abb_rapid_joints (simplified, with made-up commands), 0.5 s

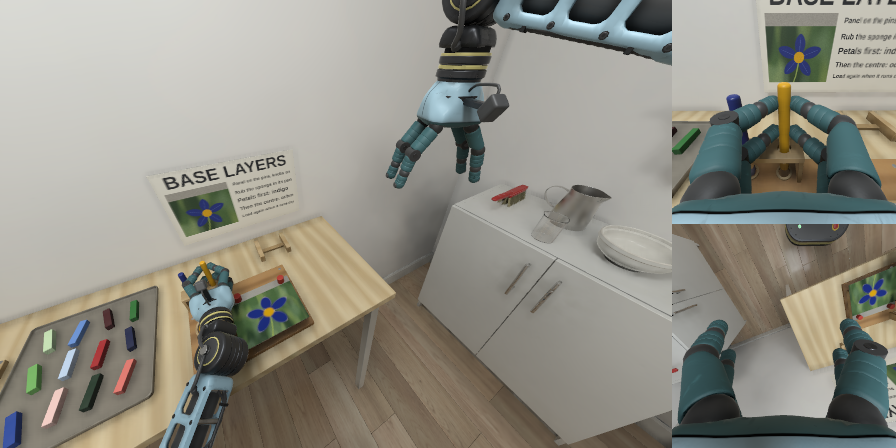R joints 151 33 -130 77 -44 102 121, 465 -232 387, 0 0 -100, 0 100 0, 112, tips 19 -66 131, 19 66 131, -19 66 131, -19 -66 131. L joints -6 5 -17 115 -67 -43 153, 557 246 110, 93 38 0, 38 -93 -1, 7, tips 19 12 130, 19 -11 130, -19 -11 131, -19 12 131. Torso joints 633. Base. Camera 139 -14 547, 79 -12 -60, -16 -99 0
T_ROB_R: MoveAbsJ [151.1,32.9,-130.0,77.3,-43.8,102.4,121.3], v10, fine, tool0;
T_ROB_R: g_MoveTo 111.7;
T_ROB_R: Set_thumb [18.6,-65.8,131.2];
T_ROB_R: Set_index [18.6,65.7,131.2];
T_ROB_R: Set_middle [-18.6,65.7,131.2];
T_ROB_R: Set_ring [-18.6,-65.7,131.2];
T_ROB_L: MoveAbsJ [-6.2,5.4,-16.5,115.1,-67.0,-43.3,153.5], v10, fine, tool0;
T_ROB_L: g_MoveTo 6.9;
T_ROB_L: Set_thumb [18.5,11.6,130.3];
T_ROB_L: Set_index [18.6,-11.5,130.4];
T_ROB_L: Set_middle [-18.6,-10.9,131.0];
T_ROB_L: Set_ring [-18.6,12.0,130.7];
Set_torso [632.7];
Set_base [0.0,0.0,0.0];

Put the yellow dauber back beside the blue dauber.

T_ROB_L: MoveAbsJ [-6.8,5.2,-16.4,113.1,-69.4,-42.3,156.5], v30, fine, tool0;
T_ROB_L: g_MoveTo 0.0;
T_ROB_L: Set_thumb [18.5,2.5,126.7];
T_ROB_L: Set_index [18.6,4.4,123.0];
T_ROB_L: Set_middle [-18.6,6.7,121.9];
T_ROB_L: Set_ring [-18.6,-4.9,122.2];
Set_base [0.1,0.3,0.0];
